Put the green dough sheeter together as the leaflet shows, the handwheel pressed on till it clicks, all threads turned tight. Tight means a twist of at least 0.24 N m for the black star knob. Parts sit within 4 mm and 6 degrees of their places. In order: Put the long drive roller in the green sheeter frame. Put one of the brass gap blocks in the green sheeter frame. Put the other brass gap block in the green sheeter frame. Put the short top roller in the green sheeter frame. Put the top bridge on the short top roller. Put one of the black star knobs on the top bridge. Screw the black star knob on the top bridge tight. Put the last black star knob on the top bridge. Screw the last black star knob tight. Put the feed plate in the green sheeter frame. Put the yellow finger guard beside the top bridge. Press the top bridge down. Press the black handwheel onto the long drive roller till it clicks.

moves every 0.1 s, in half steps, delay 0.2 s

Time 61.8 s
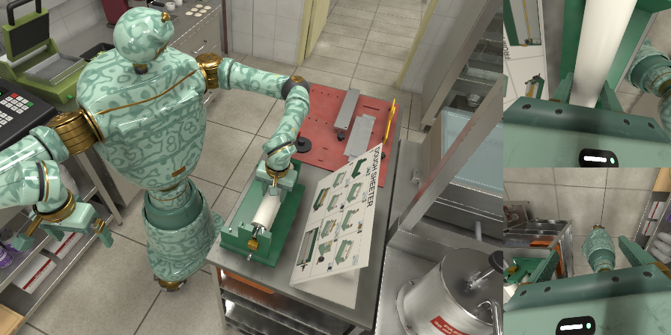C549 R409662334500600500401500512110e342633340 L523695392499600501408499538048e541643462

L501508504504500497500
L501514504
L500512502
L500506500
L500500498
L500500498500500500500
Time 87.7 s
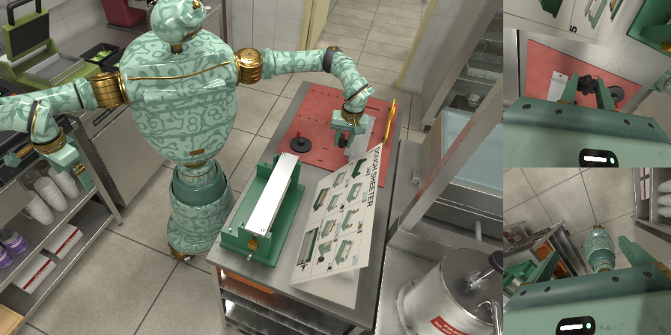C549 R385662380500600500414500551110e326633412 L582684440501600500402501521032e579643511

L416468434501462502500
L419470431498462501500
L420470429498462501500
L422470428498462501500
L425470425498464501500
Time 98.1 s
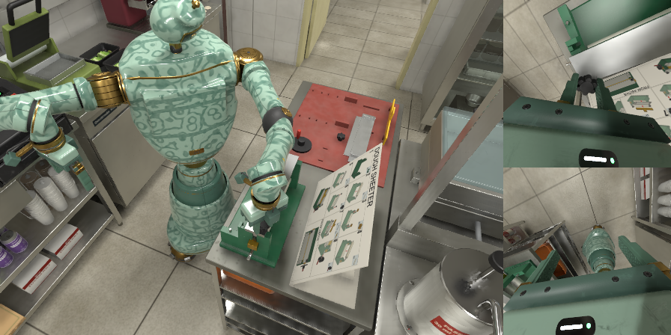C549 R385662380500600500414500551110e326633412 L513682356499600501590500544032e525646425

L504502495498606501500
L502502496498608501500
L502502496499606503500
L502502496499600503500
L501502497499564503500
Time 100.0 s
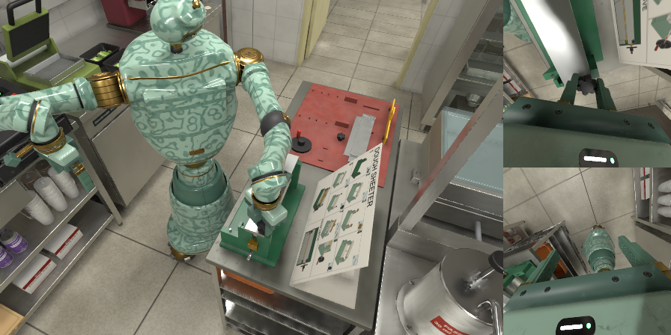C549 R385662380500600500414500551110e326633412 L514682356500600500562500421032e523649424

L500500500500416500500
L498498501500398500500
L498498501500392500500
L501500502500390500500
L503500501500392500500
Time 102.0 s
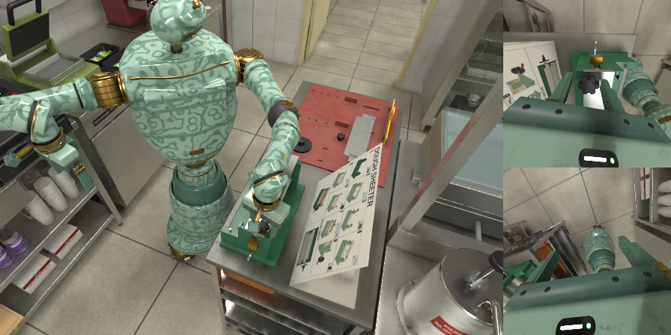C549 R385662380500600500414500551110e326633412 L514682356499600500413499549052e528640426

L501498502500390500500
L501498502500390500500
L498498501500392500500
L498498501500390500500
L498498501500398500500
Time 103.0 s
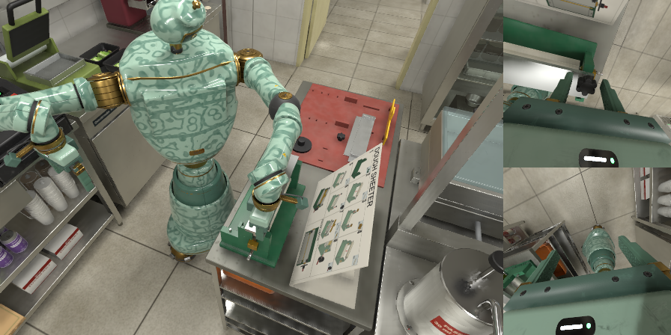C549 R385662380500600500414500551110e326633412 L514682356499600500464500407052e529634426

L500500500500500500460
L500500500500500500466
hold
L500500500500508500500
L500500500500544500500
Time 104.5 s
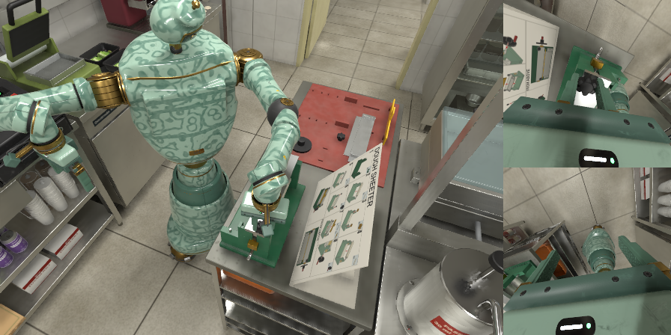C549 R385662380500600500414500551110e326633412 L513682356499600500405499531032e528639425

L507502503497612499500
L508502502498612501500
L508502502500608500500
L508502502499610498500
L509502499497608499500
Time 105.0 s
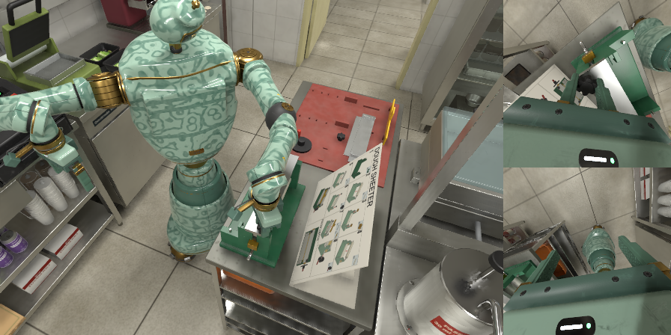C549 R385662380500600500414500551110e326633412 L513682356499600501467499594032e527643425

L509502499497608499500
L509502499497608499500
L508502497498610501500
L507502495498610501500
L507502495498608501500
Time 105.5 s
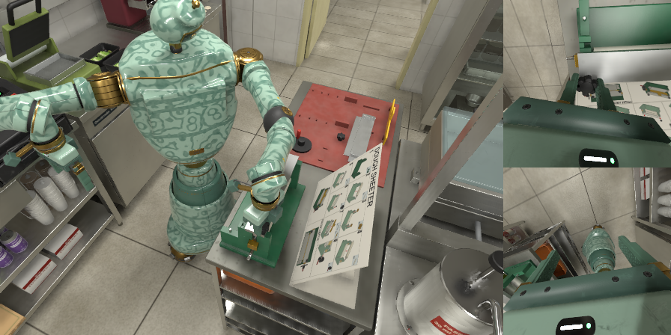C549 R385662380500600500414500551110e326633412 L513682357499600501569500572032e526646425

L507502495498608501500
L504502495498612501500
L504502495498610501500
L502502496499610503500
L501502494499602503500
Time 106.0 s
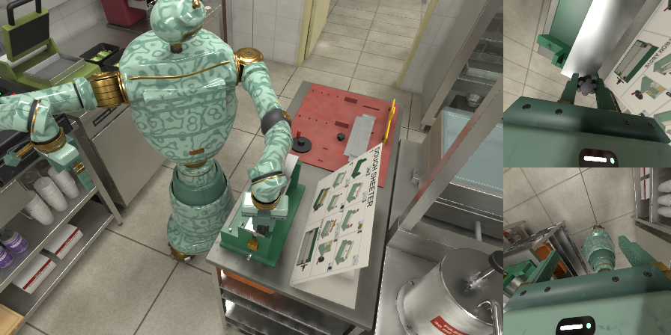C549 R385662380500600500414500551110e326633412 L514682357500600501598500480032e524648424

L499502496499564503500
L499502496499526503500
hold
hold
L501500497500500500500
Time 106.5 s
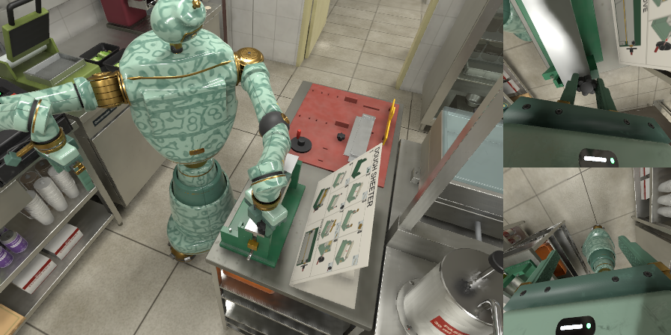C549 R385662380500600500414500551110e326633412 L514682356500600500563500422032e522650424

hold
hold
hold
L498502497501494502520
L498502497499484503500
L498502497499452503500
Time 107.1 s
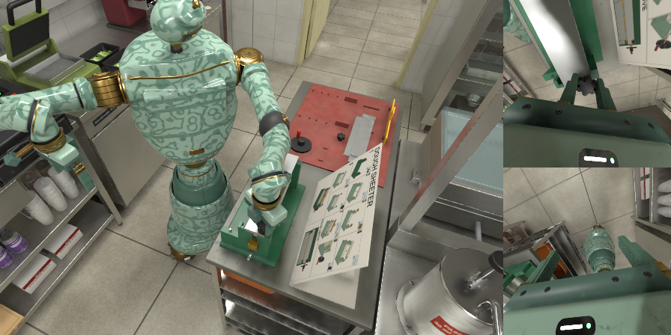C549 R385662380500600500414500551110e326633412 L514682356500600501561500421032e522650424

L500500500500418500500
L501498502500396500500
L499498503500392500500
L500498500500390500500
L500498500500390500500
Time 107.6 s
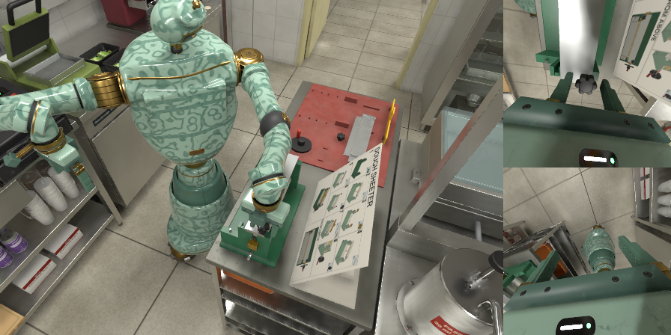C549 R385662380500600500414500551110e326633412 L514683356499600500593501463052e523649424

L501498502500392500500
L499498503500390500500
L500498500500388500500
L500498500500388500500
L500500500502390499500
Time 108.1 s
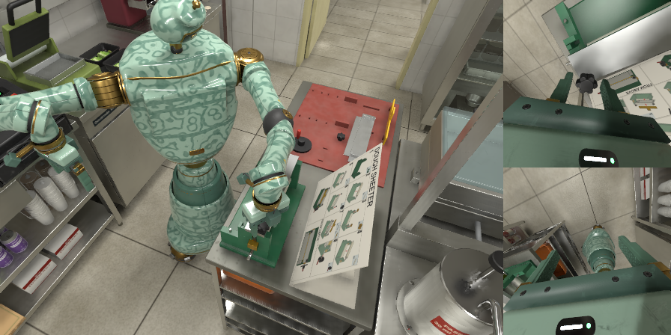C549 R385662380500600500414500551110e326633412 L514683356499600500587501549052e525647425

L499500503502390499500
L499498503500390500500
L501498502500390500500
L501498502500392500500
L498498501500390500500
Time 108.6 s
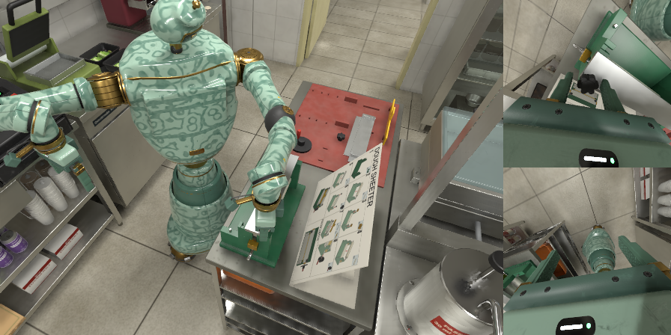C549 R385662380500600500414500551110e326633412 L514683356499600500494500600052e527644425

L500498500500390500500
L500498500501390502500
L501498502501390502500
L499498503500390500500e508484504
L501500502500390500500
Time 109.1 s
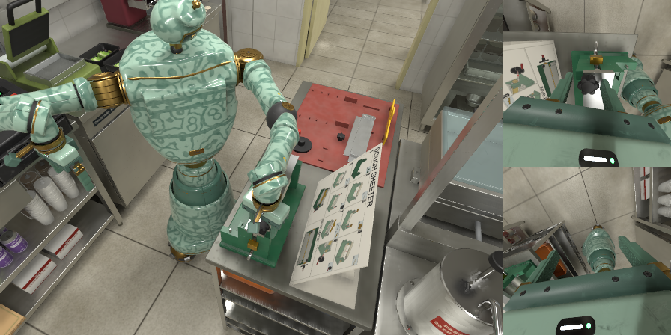C549 R385662380500600500414500551110e326633412 L514683356499600501412499548052e527641425

L500498500500390500500
L500498500500392500500
L498498501500390500500
L501498502500390500500
L501498502500400500500
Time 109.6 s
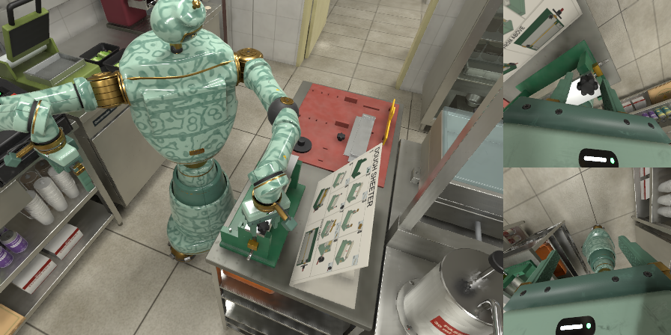C549 R385662380500600500414500551110e326633412 L514683356499600501408500460052e528638426

L500498500500436500500
L498498501498476501500
hold
L501500502
hold
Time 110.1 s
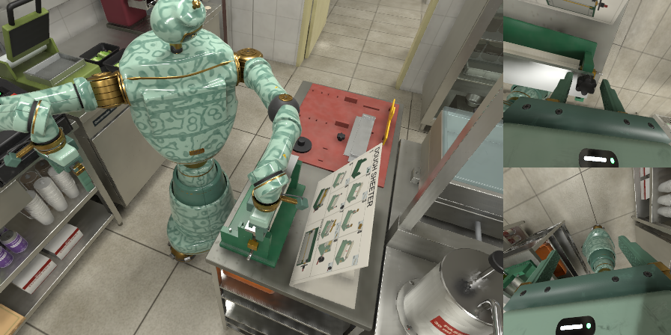C549 R385662380500600500414500551110e326633412 L514682356499600500464500407052e529636426

hold
L498498501500500500460
L499498503500500500460
L500498500500500500467
hold
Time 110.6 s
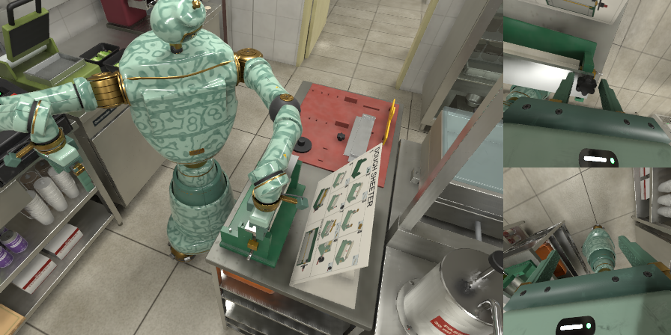C549 R385662380500600500414500551110e326633412 L514683356499600500464500407033e529636426

L500498500500524500500
L500498500500566500500
L500500500500598500500
L500500500500610500500
L501500502500610500500
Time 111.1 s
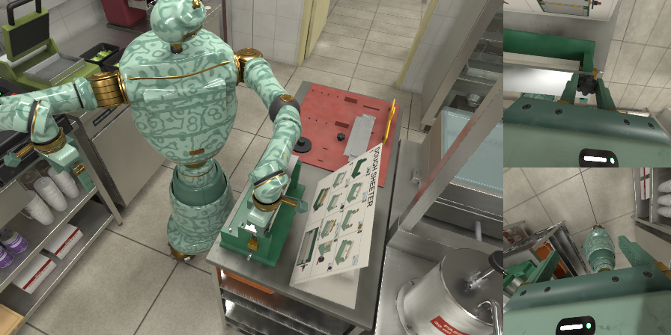C549 R385662380500600500414500551110e326633412 L514683356499600500445500417032e529637426

L501500502500610500500e500506500
L501500502500610500500
L501500502500610500500
L502500503500610500500
L504500502498610501500
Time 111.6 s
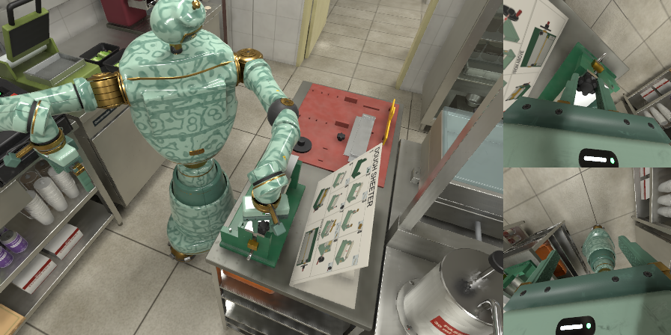C549 R385662380500600500414500551110e326633412 L513683356499600501400499502032e528639425

L504500502498610501500
L506500501500610500500
L506500501500610500500
L506500501498610501500
L507500500498610501500
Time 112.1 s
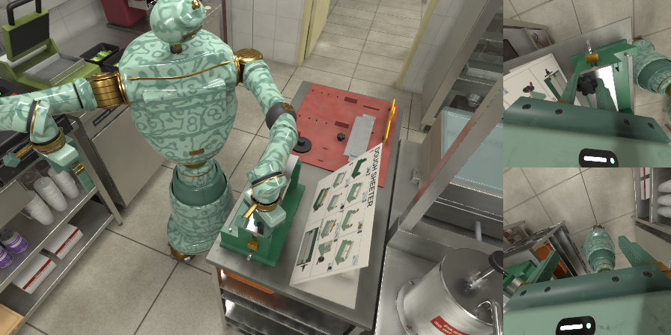C549 R385662380500600500414500551110e326633412 L513683356499600501448499586032e527643425

L507500500500610500500
L507500500500610500500
L506500498498608501500
L506500498498610501500
L507500495498610501500
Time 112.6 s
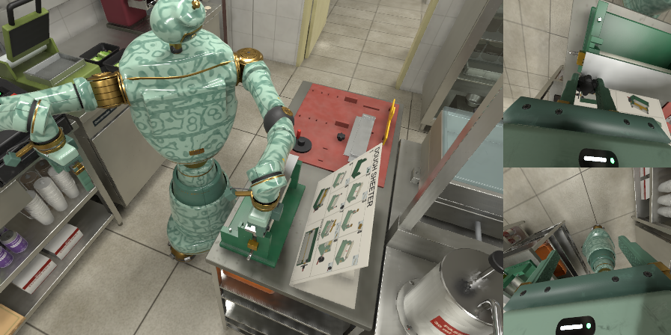C549 R385662380500600500414500551110e326633412 L513683356499600501545500589032e526646425

L505502497498608501500
L505502497498610501500
L504502495498610501500
L504502495498610501500
L502502496498610501500
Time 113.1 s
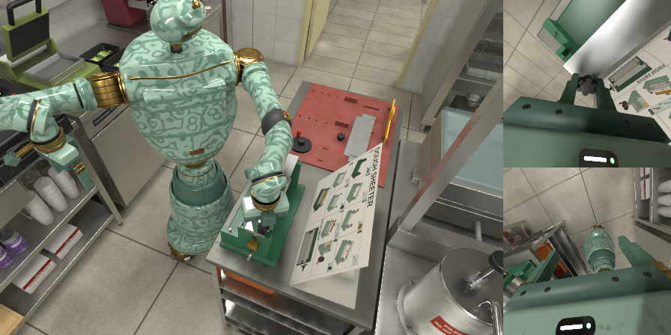C549 R385662380500600500414500551110e326633412 L513683357499600501599501510032e524648424

L502502496499610503500
L499502496499584503500
L499502496499542503500
hold
hold
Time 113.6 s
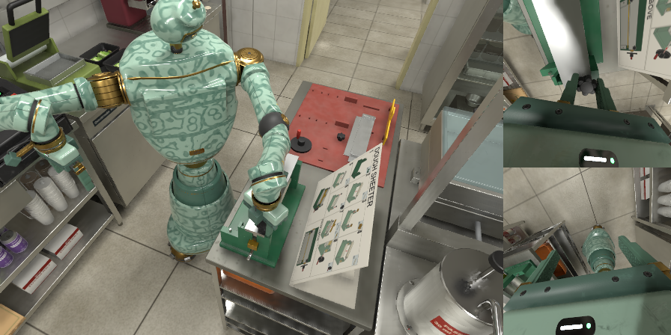C549 R385662380500600500414500551110e326633412 L514683356500600500567500425032e522650424

hold
L501500497500500500500
hold
hold
hold
L499502498500496500520
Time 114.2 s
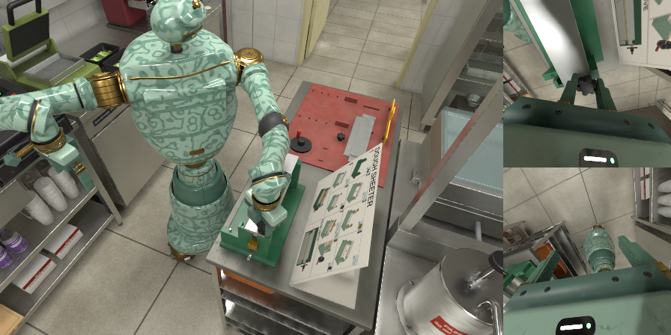C549 R385662380500600500414500551110e326633412 L514683356500600500562500421032e522651424

L498502497499486503500
L498500497499452503500
L500496500500416500500
L499498503500398500500
L499500503500394500500
L500498500500390500500
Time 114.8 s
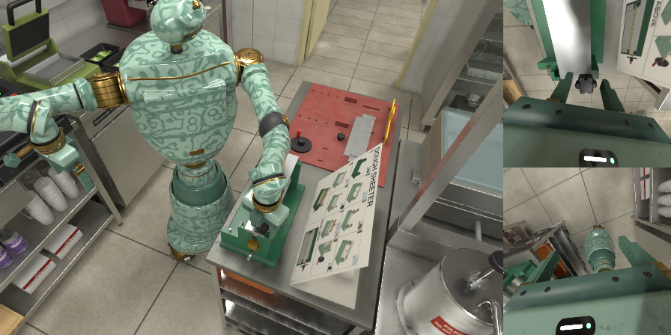C549 R385662380500600500414500551110e326633412 L514683356499600500584501446052e522650424

L500498500500390500500
L501498502500390500500
L501500502502390499500
L501498502502392499500
L498498501500390500500
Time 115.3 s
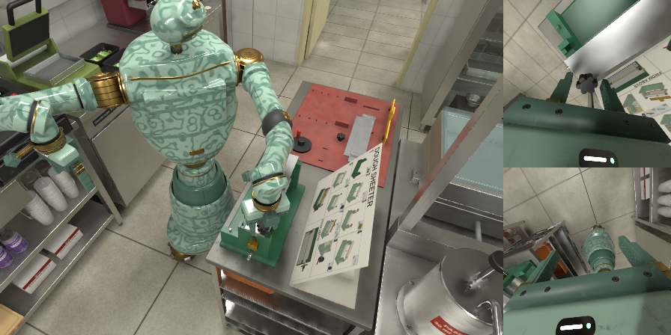C549 R385662380500600500414500551110e326633412 L514683356499600500591501541052e525648424

L498498501500392500500
L501500502500392500500
L501498502500390500500
L500498500500388500500
L500498500500390500500
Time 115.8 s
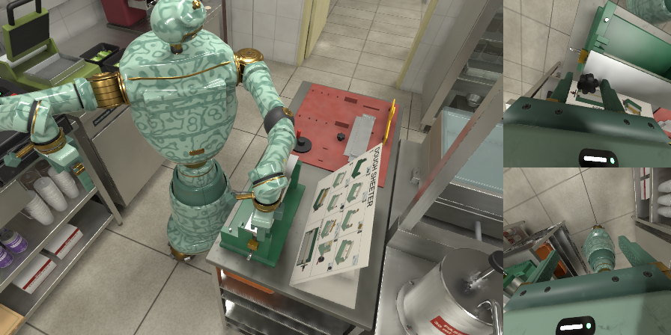C549 R385662380500600500414500551110e326633412 L514683356499600500515500599052e526646425

L501500502500390500500
L499498503501392502500
L499498503501390502500
L500498500500390500500
L500498500500390500500
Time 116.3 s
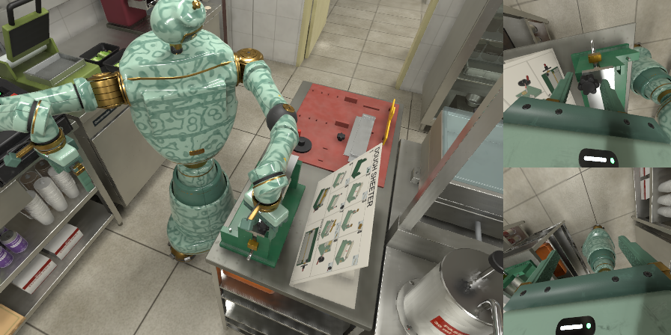C549 R385662380500600500414500551110e326633412 L514683356499600500424499565052e528643425

L500498500500392500500
L501498502500392500500e504484502
L499498503500390500500
L501498502500388500500
L500500500501392502500
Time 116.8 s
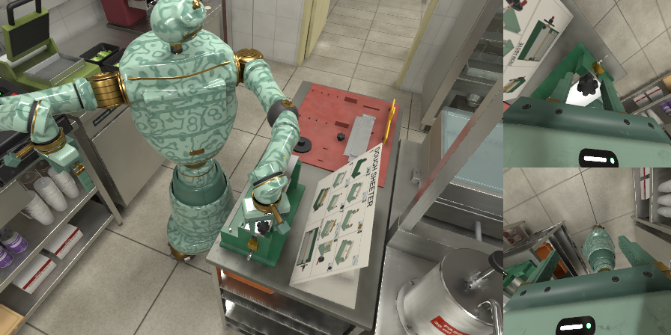C549 R385662380500600500414500551110e326633412 L514683356499600500404500471052e528640426

L500498500498400501500
L498498501498434501500
L499498503500474500500
hold
hold
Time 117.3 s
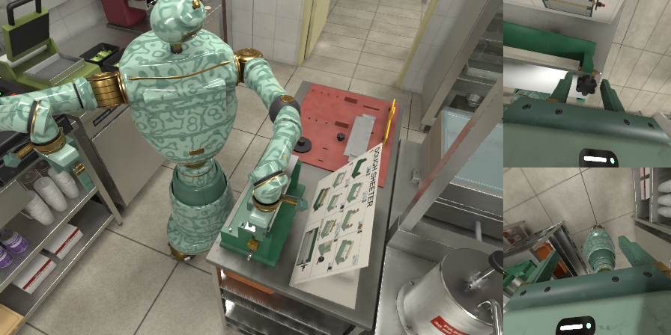C549 R385662380500600500414500551110e326633412 L514683356499600500462500407052e529637426

L500500500500502500460
L500500500500500500460
L498498501500500500460
L500498500498500501490
L500498500498508501490
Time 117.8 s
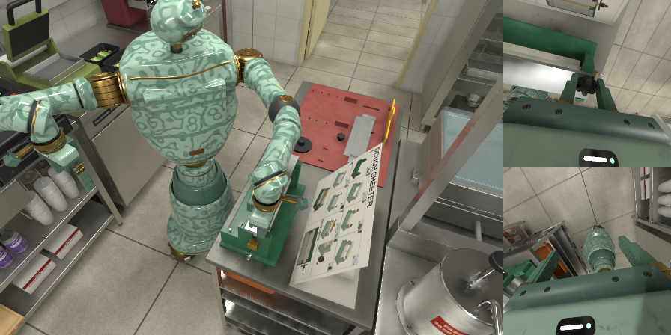C549 R385662380500600500414500551110e326633412 L514683356499600501464500407032e529637426

L500498500500544500490
L498498501498586501500
L498498501498606501500
L498498501498612501500
L499498503498610501500
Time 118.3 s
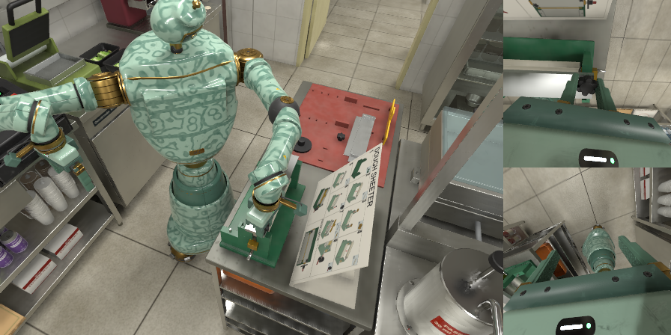C549 R385662380500600500414500551110e326633412 L514683356499600501437500422032e529638426

L499500503498610501500
L502500503498608501500
L502500503498610501500e503506498
L502500503500612500500
L505500504500610500500
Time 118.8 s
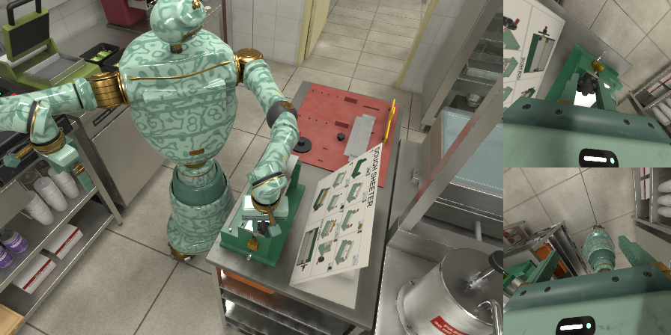C549 R385662380500600500414500551110e326633412 L513683355499600500401499512032e527641425

L505500504500610500500
L507500503500610500500
L507500503501610502500
L508500502501608502500
L507500500500610500500
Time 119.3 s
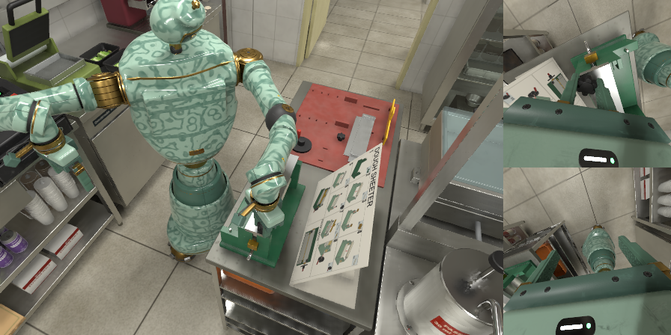C549 R385662380500600500414500551110e326633412 L513683356499600500458500591032e527644425

L507500500500610500500
L509500499500608500500
L508500497500608500500
L508500497500610500500
L507500495500612500500
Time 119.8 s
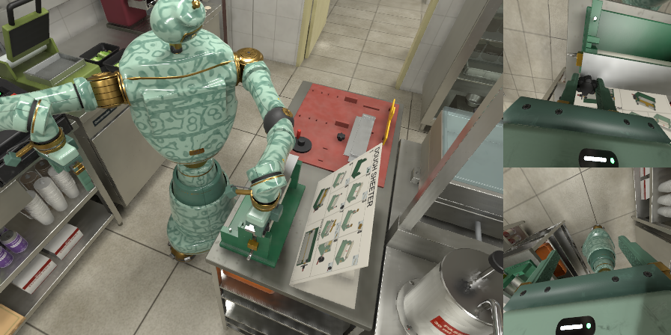C549 R385662380500600500414500551110e326633412 L513683356499600500553500585032e525647425

L507500495498610501500
L505500494498608501500
L504500495498610501500
L504500495498610501500
L501500494498612501500
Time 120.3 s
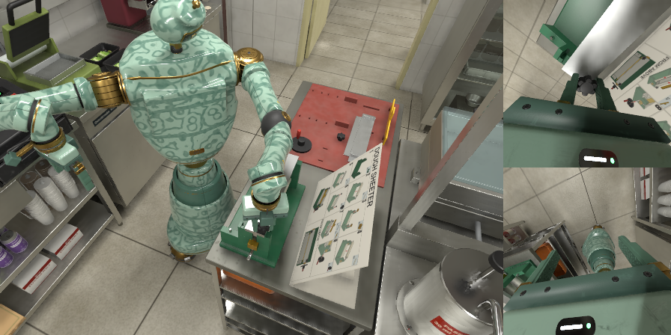C549 R385662380500600500414500551110e326633412 L514683357499600501600501500032e524649424

L501500494499604503500
L499500496499566503500
hold
hold
hold
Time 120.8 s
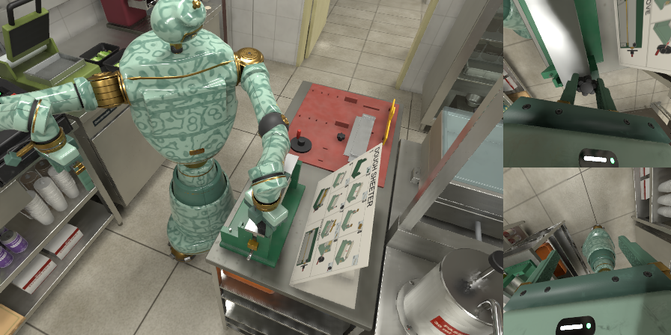C549 R385662380500600500414500551110e326633412 L514683356500600501564501423032e522651424

L499500498500500500500
hold
hold
hold
L500500500500500500500
hold
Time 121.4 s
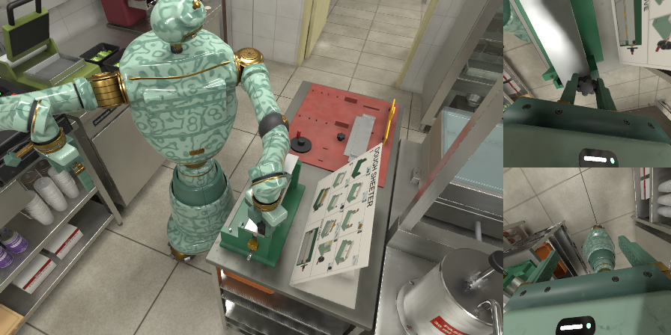C549 R385662380500600500414500551110e326633412 L514683356500600501562501421032e522651424

hold
hold
L500500500500500500500
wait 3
L499500498500496500520
L498500497499484503500
L499500498499452503500
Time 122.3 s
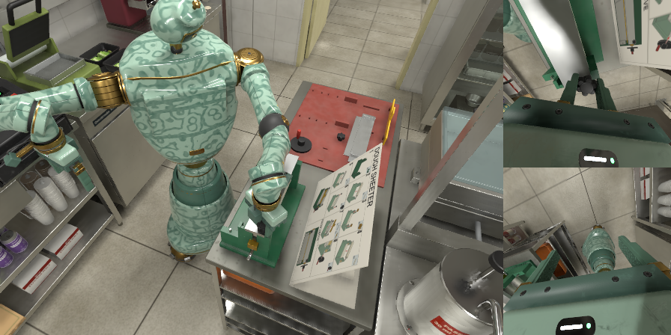C549 R385662380500600500414500551110e326633412 L514683356500600501561501421032e522651424

L500500500500418500500
L501498502499398498500
L501498502500390500500
L501500502500390500500
L500500500500390500500
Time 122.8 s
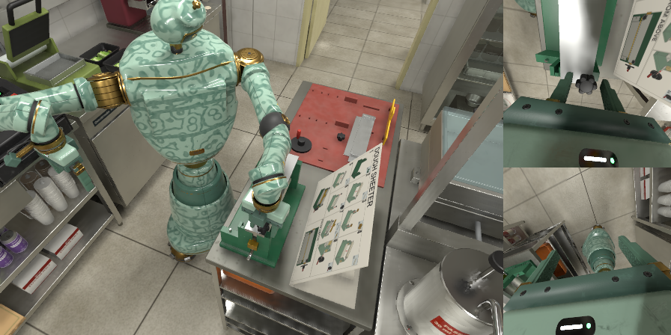C549 R385662380500600500414500551110e326633412 L514683356499600500593501462052e523650424

L500498500500390500500
L501498502502390499500
L499498503500388500500
L500498500500392500500
L500498500501392502500
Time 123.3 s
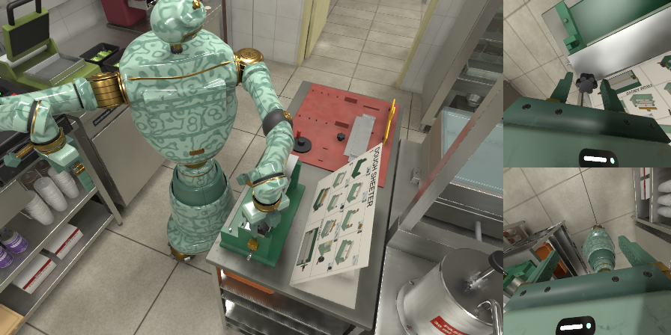C549 R385662380500600500414500551110e326633412 L514683356499600500581501559052e525648424

L498498501500392500500
L499500503500390500500
L501498502500390500500
L501498502500390500500
L500498500501392502500
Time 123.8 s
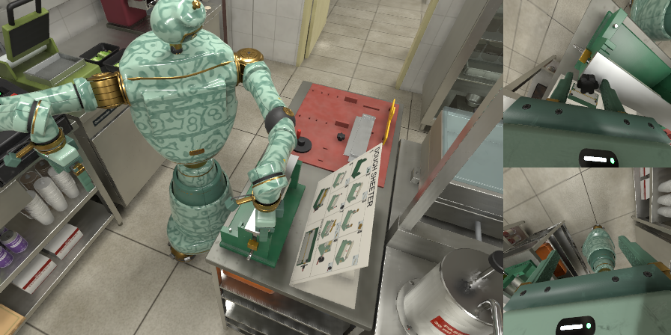C549 R385662380500600500414500551110e326633412 L514683356499600500494500600052e527646425

L500498500501390502500
L500498500500390500500
L499498503500390500500
L499498503500390500500
L501498502501390502500
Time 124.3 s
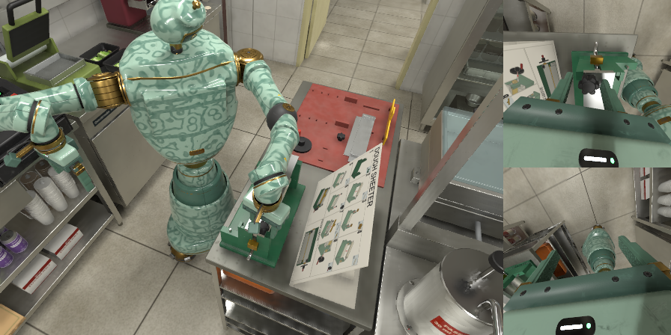C549 R385662380500600500414500551110e326633412 L514683356499600500412499548052e528643425

L500500500501392502500
L500500500500392500500
L500498500500390500500
L501498502500388500500e504480502
L501498502500398500500
